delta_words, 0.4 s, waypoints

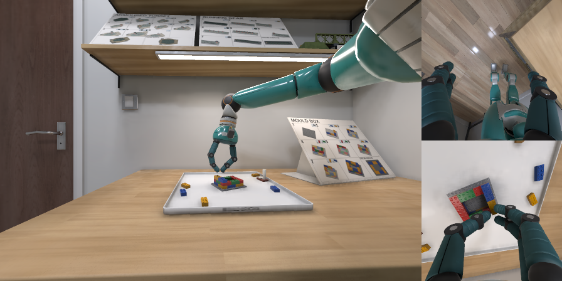R 33 96 492, -18 98 -8, -97 -19 -14, 5, tips 0 -10 144, 12 12 146, -12 12 146. L -377 -59 59, 0 100 0, 70 0 72, 126, tips 0 75 145, 12 -74 147, -12 -74 147. Base. Head -46 0. Camera 160, 0 0 100, 100 0 0

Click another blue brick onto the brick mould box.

R left 16 up 8 away 2 tipaway 5 ccw 1 tipright 8 open 9t500494502i500503501m500503501 L left 1 near 1 tipaway 0 E501500
